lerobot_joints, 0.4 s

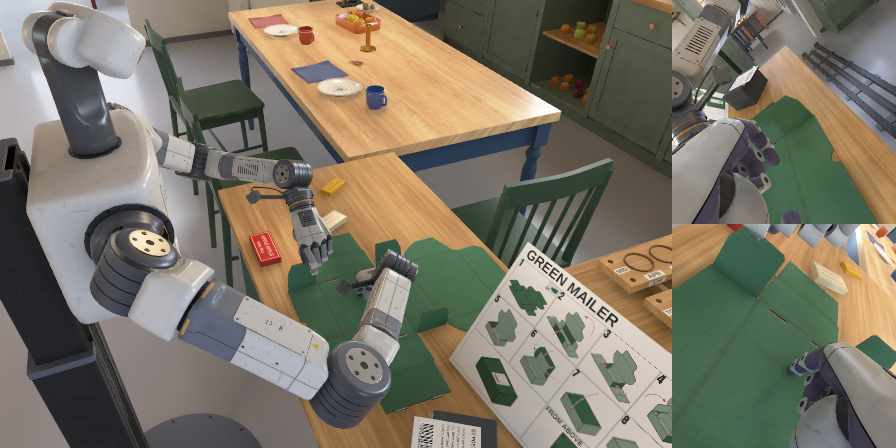R joints 57 35 -79 89 88 -51 -43, 508 -58 794, 1 0 -100, 7 100 0, 67, tips 16 -9 122, 15 103 125, 6 43 74, -10 40 66, -21 39 60. L joints 35 40 -52 115 82 -63 -39, 401 35 874, 0 -21 -98, 3 98 -21, 28, tips 16 -17 107, 16 -77 108, 6 -44 74, -10 -40 66, -22 -39 60. Torso joints 699. Base. Camera 123 -854 1700, 29 74 -60, 93 -38 -2
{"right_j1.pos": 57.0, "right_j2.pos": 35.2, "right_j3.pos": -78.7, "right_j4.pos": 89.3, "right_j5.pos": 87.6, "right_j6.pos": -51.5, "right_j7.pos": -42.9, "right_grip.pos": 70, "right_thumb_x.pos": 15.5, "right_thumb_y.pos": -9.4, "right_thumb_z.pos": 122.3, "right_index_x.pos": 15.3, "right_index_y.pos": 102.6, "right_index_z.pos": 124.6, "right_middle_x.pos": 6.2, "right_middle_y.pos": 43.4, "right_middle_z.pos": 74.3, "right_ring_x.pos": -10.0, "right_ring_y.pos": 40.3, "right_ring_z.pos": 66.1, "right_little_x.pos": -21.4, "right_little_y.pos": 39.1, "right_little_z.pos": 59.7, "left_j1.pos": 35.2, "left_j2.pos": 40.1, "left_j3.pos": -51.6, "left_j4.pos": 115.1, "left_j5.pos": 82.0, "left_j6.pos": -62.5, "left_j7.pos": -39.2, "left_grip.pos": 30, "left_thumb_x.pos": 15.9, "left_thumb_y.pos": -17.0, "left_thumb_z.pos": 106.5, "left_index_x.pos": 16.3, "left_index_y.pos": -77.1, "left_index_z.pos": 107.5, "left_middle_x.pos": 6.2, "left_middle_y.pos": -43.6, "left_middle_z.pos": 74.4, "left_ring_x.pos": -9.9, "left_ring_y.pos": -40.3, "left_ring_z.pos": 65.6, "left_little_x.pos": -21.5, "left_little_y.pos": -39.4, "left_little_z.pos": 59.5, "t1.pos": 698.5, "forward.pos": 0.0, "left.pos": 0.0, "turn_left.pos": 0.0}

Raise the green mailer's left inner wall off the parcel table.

{"right_j1.pos": 56.9, "right_j2.pos": 34.6, "right_j3.pos": -79.7, "right_j4.pos": 88.1, "right_j5.pos": 86.4, "right_j6.pos": -52.1, "right_j7.pos": -42.4, "right_grip.pos": 55, "right_thumb_x.pos": 17.1, "right_thumb_y.pos": -8.5, "right_thumb_z.pos": 122.7, "right_index_x.pos": 15.4, "right_index_y.pos": 91.6, "right_index_z.pos": 126.6, "right_middle_x.pos": 6.2, "right_middle_y.pos": 43.5, "right_middle_z.pos": 74.8, "right_ring_x.pos": -10.1, "right_ring_y.pos": 40.6, "right_ring_z.pos": 66.6, "right_little_x.pos": -21.0, "right_little_y.pos": 39.2, "right_little_z.pos": 60.4, "left_j1.pos": 35.3, "left_j2.pos": 39.9, "left_j3.pos": -51.6, "left_j4.pos": 114.7, "left_j5.pos": 82.2, "left_j6.pos": -62.6, "left_j7.pos": -39.4, "left_grip.pos": 29, "left_thumb_x.pos": 16.7, "left_thumb_y.pos": -16.6, "left_thumb_z.pos": 105.9, "left_index_x.pos": 16.3, "left_index_y.pos": -77.1, "left_index_z.pos": 107.5, "left_middle_x.pos": 6.2, "left_middle_y.pos": -43.6, "left_middle_z.pos": 74.7, "left_ring_x.pos": -10.0, "left_ring_y.pos": -40.3, "left_ring_z.pos": 65.7, "left_little_x.pos": -21.3, "left_little_y.pos": -39.4, "left_little_z.pos": 59.6, "t1.pos": 697.8, "forward.pos": 0.0, "left.pos": -0.2, "turn_left.pos": 0.0}
